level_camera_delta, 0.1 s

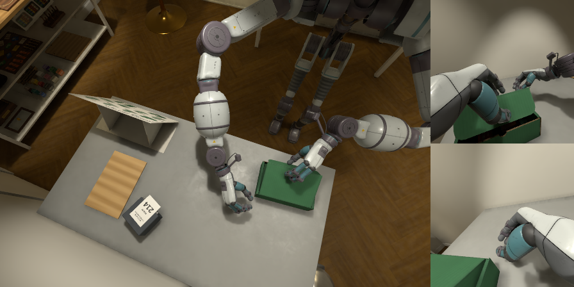R 99 970 120, 72 64 -27, -32 -3 -95, 14, tips 21 41 153, 29 76 154, 6 76 154. L 272 889 246, -59 79 -18, 29 41 87, 49, tips 22 -23 153, 30 -91 154, 6 -93 155. Base. Camera 1893, -4 93 38, 100 5 0

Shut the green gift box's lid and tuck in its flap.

R528510487504496503501t500500500m499501500 L499500500500500500498t499499499i500499500m500501500
